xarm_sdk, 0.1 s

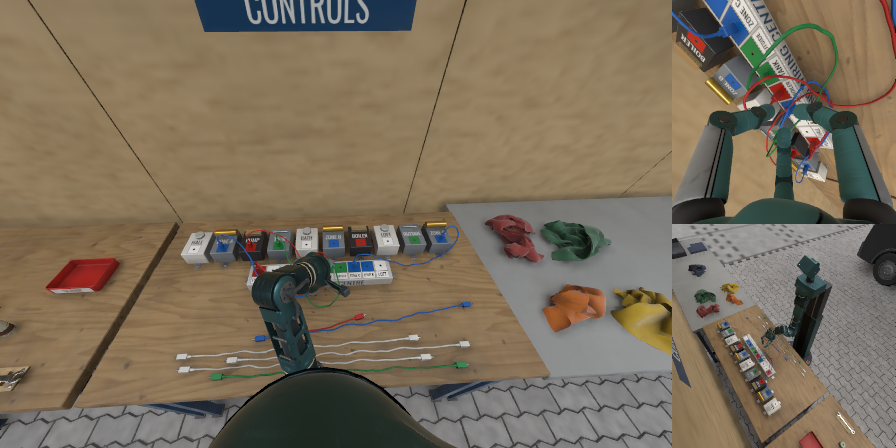R 471 -7 152, 52 -4 -86, -31 92 -23, 27, tips 0 -21 153, 19 11 152, -19 11 152. Base. Camera 109 -13 722, 69 -11 -72, -16 -99 0
arm.set_servo_cartesian([471.0, -6.8, 151.5, -165.0, 27.6, -154.5])
arm.set_gripper_position(155)
arm.move_thumb(0.0, -21.5, 152.6)
arm.move_index(19.0, 11.0, 152.2)
arm.move_middle(-18.9, 10.9, 152.2)
base.move(0.0, 0.0, 0.0)

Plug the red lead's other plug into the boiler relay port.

arm.set_servo_cartesian([463.4, -12.5, 166.4, -170.1, 37.7, -168.8])
arm.set_gripper_position(158)
arm.move_index(19.1, 11.0, 152.1)
arm.move_middle(-19.2, 10.9, 152.2)
